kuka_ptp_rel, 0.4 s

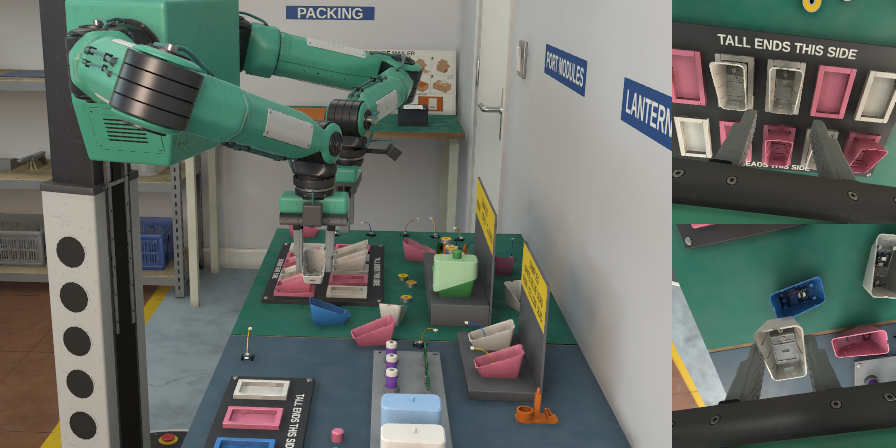R joints 92 51 -113 127 -102 72 -27, 435 -213 915, 0 0 -100, 97 24 0, 38. L joints 76 32 -97 125 73 -86 104, 406 76 909, 0 0 -100, 17 -99 -1, 53. Torso joints 679. Base. Camera 890 -1567 1382, -28 92 -27, 96 30 1

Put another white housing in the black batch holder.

R: PTP_REL {A1 -3.31, A2 -10.73, A3 4.73, A4 -3.01, A5 0.39, A6 2.74, A7 48.18}
R: GRIP(35.8)
L: PTP_REL {A1 1.65, A2 11.65, A3 0.62, A4 -6.15, A5 2.86, A6 3.69, A7 -22.54}
SET_torso({t1 -0.8})
